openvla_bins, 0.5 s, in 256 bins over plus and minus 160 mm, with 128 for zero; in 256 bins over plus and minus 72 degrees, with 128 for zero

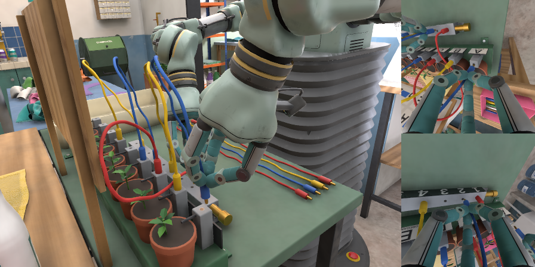R -18 57 560, 12 99 -4, 16 -6 -99, 0, tips 0 -6 145, 8 4 147, -8 4 147. L 9 56 370, -31 77 55, 80 53 -29, 1, tips 0 7 146, 9 -4 147, -8 -4 147. Base. Camera 348, -5 -92 -38

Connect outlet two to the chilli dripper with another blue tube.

125 132 129 128 128 128 0 128 128 128 128 128 128 128 128 128 122 134 130 128 128 128 0 128 128 128 128 128 128 128 128 128 128 128 128
